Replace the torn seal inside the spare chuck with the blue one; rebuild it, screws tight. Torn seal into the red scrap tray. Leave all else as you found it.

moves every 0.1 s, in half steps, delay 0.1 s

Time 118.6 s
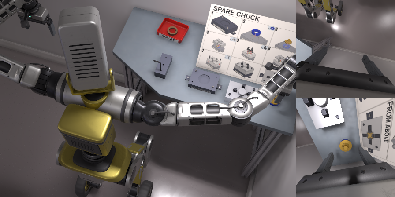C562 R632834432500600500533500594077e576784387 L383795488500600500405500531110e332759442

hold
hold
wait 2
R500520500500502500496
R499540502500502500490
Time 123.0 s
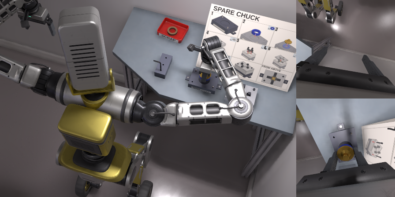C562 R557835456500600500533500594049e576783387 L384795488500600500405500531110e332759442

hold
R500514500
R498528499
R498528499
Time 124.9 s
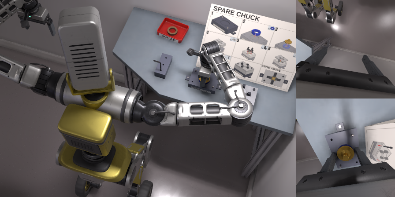C562 R557842456500600500533500594060e576784387 L384795488500600500405500531110e332759442

R504442497
R515432492500500500514
R545442478
R575460465500500500529
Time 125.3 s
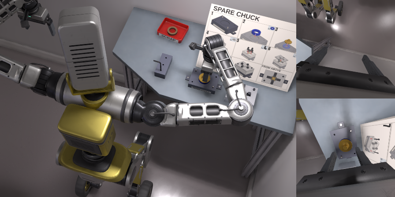C562 R560829455500600500533500594073e576783386 L383795488500600500405500531110e332759442

R591474455
R597482452500500500514
R600482451
R597488453498500499507
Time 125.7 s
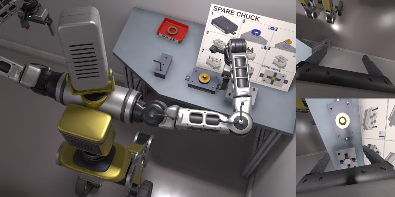C562 R580823445499600501533500594103e575787376 L383795488500600500405500531110e332759442

R578508464
R556528475
R530536486
R509534496
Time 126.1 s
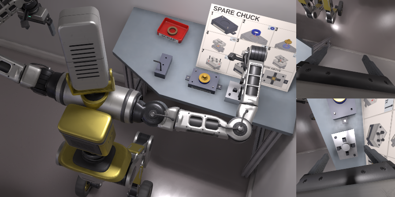C562 R596827437499600500533500594110e574790371 L384795488500600500405500531110e332759442

R500520500
hold
hold
R502518501
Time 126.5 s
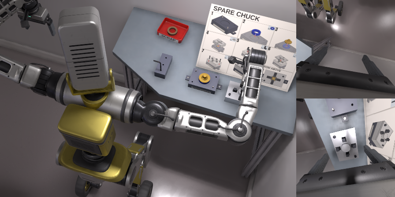C562 R596830437500600500533500594110e574791371 L383795488500600500405500531110e332759442

R502536501
R500548500
R500552500501500498491
R500550500
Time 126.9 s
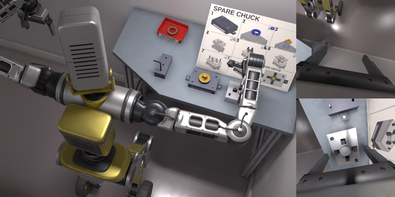C562 R596839438500600500533500594108e574792369 L383795488500600500405500531110e332759442

R499546502500500500488
R500538500
R500530500
R500518500
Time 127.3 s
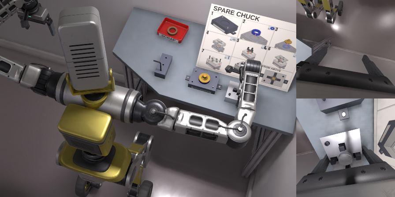C562 R596847438500600500533500594096e574792369 L384795488500600500405500531110e332759442

hold
hold
R500498500500500500460
R500498500500500500460
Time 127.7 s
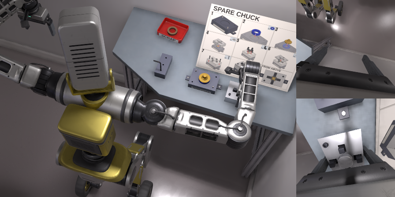C562 R596849438500600500533500594096e574792369 L383795488500600500405500531110e332759442

R500500500502500501460
R500500500502500501490
R500500500500500500490
R500500500500500500490
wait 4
R500480500
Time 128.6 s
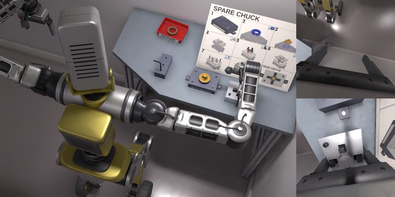C562 R596849438500600500533500594087e574792369 L383795488500600500405500531110e332759442

R496458503
R482432513
R463412519
R445416528
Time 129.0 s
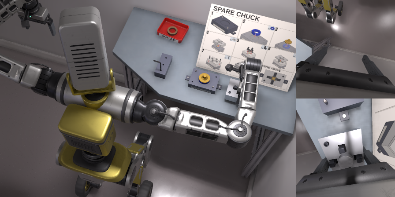C562 R593840439500600499534501594087e574791370 L384795488500600500405500531110e332759442

R433430533
R427444536
R423450539
R419460539
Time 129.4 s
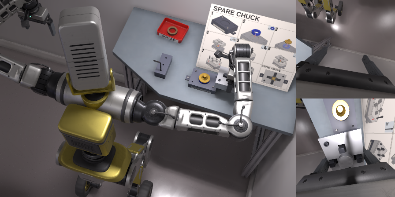C562 R579827446500600499534501594087e576788377 L384795488500600500405500531110e332759442

R416472540
R421490538e503476538
R431506532
R458518521
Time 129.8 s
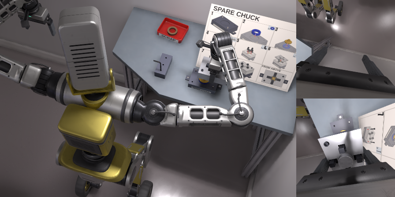C562 R561824454500600500533500594087e576783386 L384795488500600500405500531110e332759442

R482524509
R497514501
hold
hold
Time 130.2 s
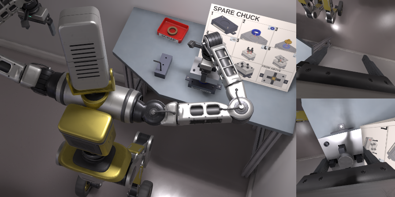C562 R557829456500600499533501594087e576784388 L384795488500600500405500531110e332759442

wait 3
R498492499
hold
hold
R497508501
R497524501
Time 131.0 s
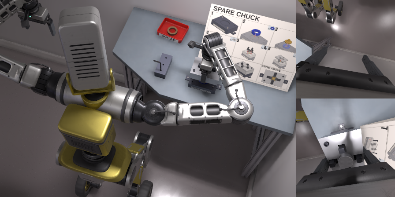C562 R557829456500600500533500594087e576784387 L384795488500600500405500531110e332759442

R498530499
R498526499
R498518499
R498510499
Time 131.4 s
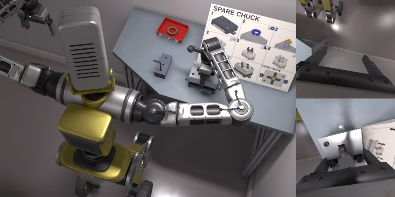C562 R557838456500600500534500594087e577786387 L384795488500600500405500531110e332759442

R498506499
R498506499
R498506499
R500504500
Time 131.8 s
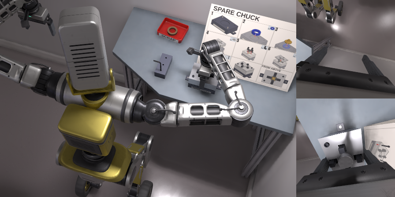C562 R557841456500600500533500594087e577787387 L384795488500600500405500531110e332759442

hold
hold
hold
R500492500
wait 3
R498500499500500500519
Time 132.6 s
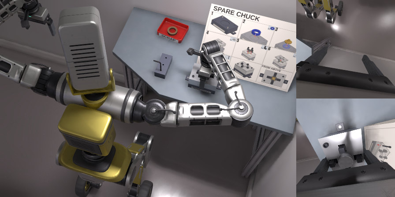C562 R557841456500600500533500594087e577787387 L384795488500600500405500531110e332759442

hold
hold
hold
hold
hold
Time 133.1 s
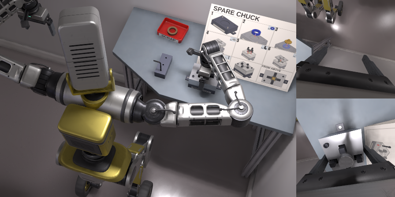C562 R557841456500600500533500594106e577787387 L383795488500600500405500531110e332759442

hold
hold
hold
R500502500
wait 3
R500484500
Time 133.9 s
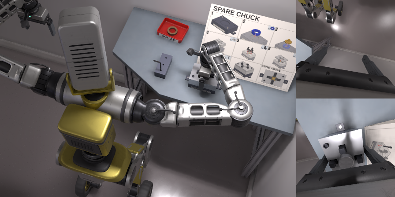C562 R557842456500600500533500594106e577787387 L383795488500600500405500531110e332759442

R500464500
R499440502
R496424503500500500494
R479424505
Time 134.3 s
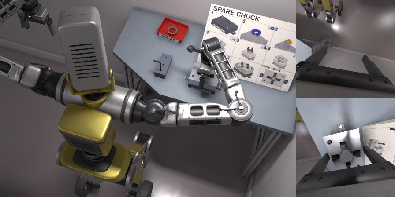C562 R557832456500600500533500594104e576784388 L384795488500600500405500531110e332759442

R457432509500500500485
R425452519500502500500
R398470526500502500484e489460564
R387480527500502500500e482454574
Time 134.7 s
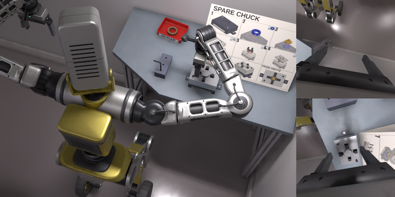C562 R547819459500600500534500594085e576780394 L384795488500600500405500531110e332759442

R386480528500502500485
R386480528
R390484526501502503492
R409502523
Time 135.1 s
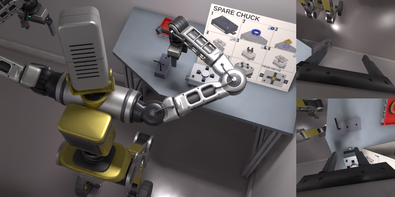C562 R522815465501600500535500594054e570770413 L384795488500600500405500531110e332759442

R434524518
R466534509e486500527
R489534503500500500500
R499520502
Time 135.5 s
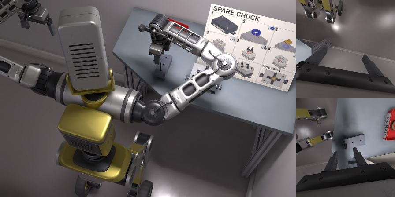C562 R507819468500600500536500593046e564768424 L383795488500600500405500531110e332759442

R500508500
hold
hold
R502514501500500500491
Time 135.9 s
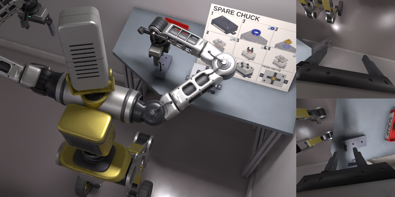C562 R507821468500600500536500593046e564769425 L383795488500600500405500531110e332759442

R503528499498500499481
R503538499
R503542499499500497493
R501540498
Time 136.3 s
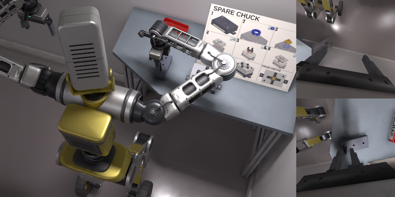C562 R507828468501600499536500593020e564771425 L383795488500600500405500531110e332759442

R500536500500500500495
R500532500
R500526500
R500514500
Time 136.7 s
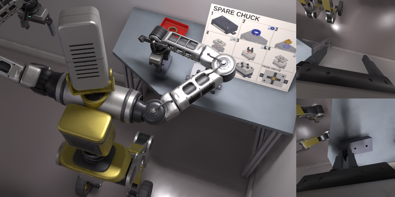C562 R507836468501600499536500593015e565775427 L384795488500600500405500531110e332759442

hold
hold
R500500500500500500485
hold
hold
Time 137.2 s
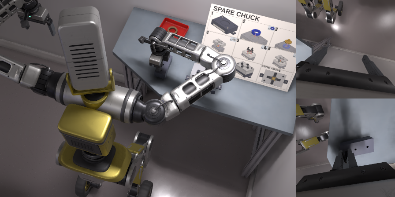C562 R507837468501600499536500593004e565776427 L383795488500600500405500531110e332759442

hold
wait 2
R500480500
R500458500e497476494
R505436498e498466486
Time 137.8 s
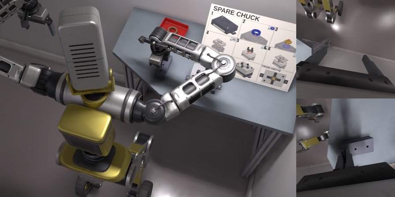C562 R507835468501600499536500593004e565775427 L384795488500600500405500531110e332759442

R514422494500492500500
R538430484500456500500
R561444473500416500500
R578454464500398500500
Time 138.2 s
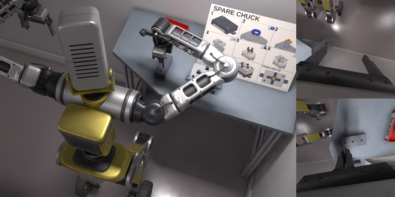C562 R511820467501600500522500598004e566770421 L383795488500600500405500531110e332759442

R584460460500394500500
R584462460497396501500e526520425
R583466462498398499500e518518431
R575478465498406499500e514522439
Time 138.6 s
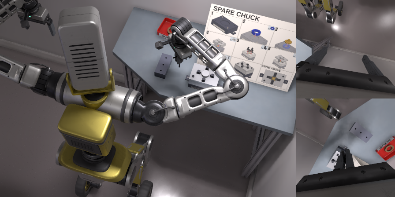C562 R529810458500600501446499584004e573775404 L384795488500600500405500531110e332759442

R563496470498418499500e510526451
R541518483498450499500e506520467
R517532493498482499500
R504524497
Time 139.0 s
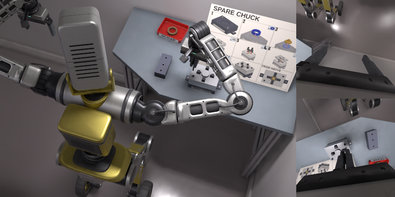C562 R543810452499600500408500540004e576780392 L384795488500600500405500531110e332759442

R500508500
hold
hold
R500510500
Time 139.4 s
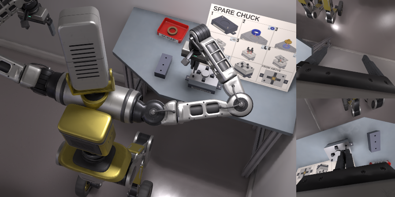C562 R543812452500600500408500540004e576781392 L383795488500600500405500531110e332759442

R500518500
R500520500500498500500
R498518499
R498514499
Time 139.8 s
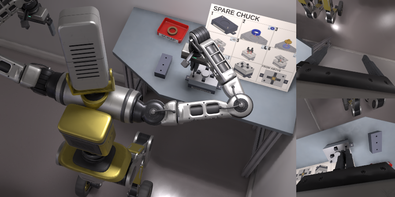C562 R543816452500600500408500539004e576782391 L383795488500600500405500531110e332759442

R500510500
R502508501
R500508500500502500500
R500506500500506500500
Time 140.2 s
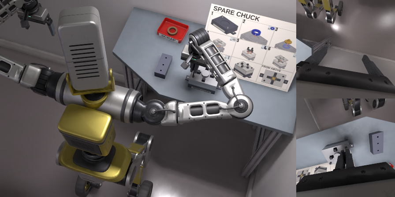C562 R543818452500600500408500539004e576782391 L383795488500600500405500531110e332759442

R500506500500506500500
R500504500500504500500
hold
hold
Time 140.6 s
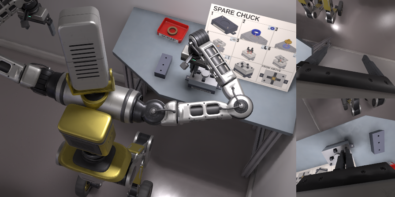C562 R543819452500600500409500542004e576783391 L383795488500600500405500531110e332759442

R497498501500512500500
R497498501500530500500
R496500503500566500500
R495500504500598500500
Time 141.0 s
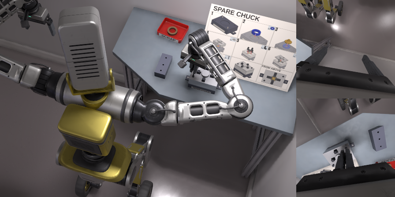C562 R543819452500600500418500558004e576783391 L384795488500600500405500531110e332759442

R495500506500612500500
R496500507502616501500e498492504
R499500506502616501500e498490499
R501500507502616501500
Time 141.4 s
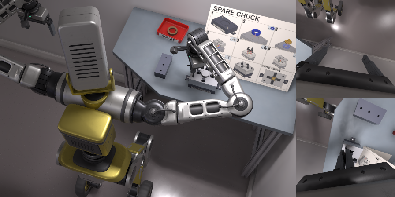C562 R542819453500600500490500600004e576782392 L384795488500600500405500531110e332759442

R501500507500616500500
R503500506500616500500
R504500505500616500500e499496502
R504500505500616500500
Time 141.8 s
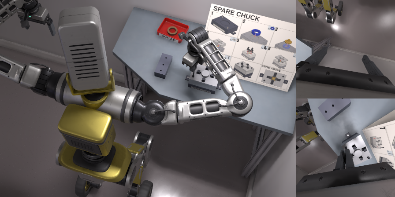C562 R542819455500600500571500570004e576781393 L383795488500600500405500531110e332759442

R505500503500614500500
R506500501500614500500e499496497
R507500499500616500500
R505500498500616500500
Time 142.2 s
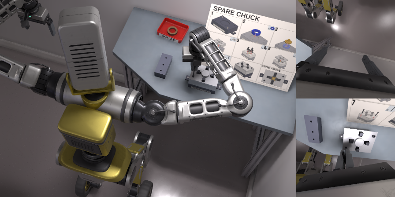C562 R544819455500600500598500478004e576780392 L383795488500600500405500531110e332759442

R506500497500616500500
R505500496500616500500e499496493
R503500495500616500500
R501500494500616500500
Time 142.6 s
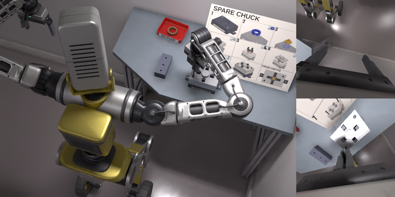C562 R545819454500600500554500416004e576780391 L384795488500600500405500531110e332759442

R501500494500616500500
R499500493499616502500e500498491
R497500494501616503500
R497500494500610500500
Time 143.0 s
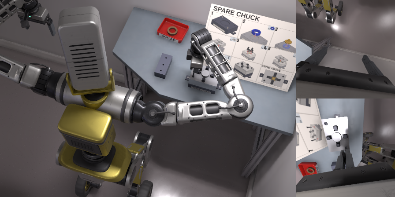C562 R545819453500600500469500405004e576780390 L384795488500600500405500531110e332759442

R497500496500578500500
R498500499499542502500
R500498500499508502500
R500496500500486500500
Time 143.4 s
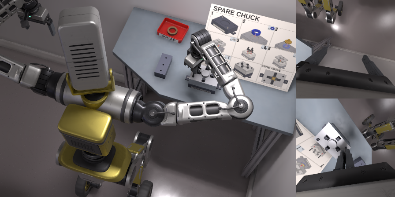C562 R545819452500600500427500431004e576780389 L384795488500600500405500531110e332759442

R500492500500484500500
R500490500500490500500
hold
hold
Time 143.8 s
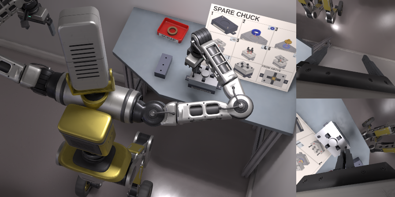C562 R545817452500600500434500425004e576780389 L383795488500600500405500531110e332759442

hold
R501500503500480500500e500492496
R501500503500454500500
R503500504500424500500
R503500506500398500500
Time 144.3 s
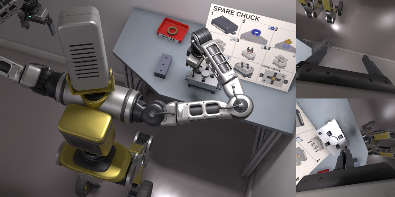C562 R545817452500600500455500411004e576779390 L383795488500600500405500531110e332759442

R501500507500388500500
R499500506500386500500
R498500508502384501500
R496500507502384501500e499498506
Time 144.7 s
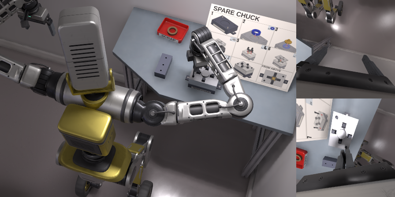C562 R545818454500600500538500407004e576780391 L383795488500600500405500531110e332759442

R495500504501384498500e499492502
R494500503501384498500
R492500503500384500500
R493500501499384502500
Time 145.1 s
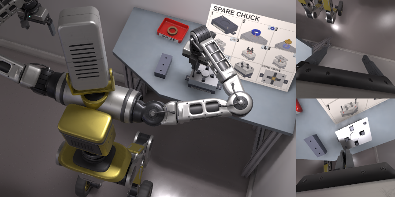C562 R544818455500600501592500461004e576779392 L383795488500600500405500531110e332759442

R494500499500384500500
R495500497500384500500
R493500496500384500500e500500500
R494500495500384500500e499496497
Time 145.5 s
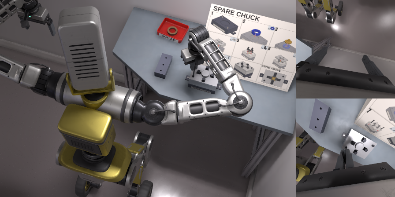C562 R543818455500600500583500556004e576781393 L383795488500600500405500531110e332759442

R497498494500384500500
R498500495500386500500
R499500493500386500500
R499500493500384500500
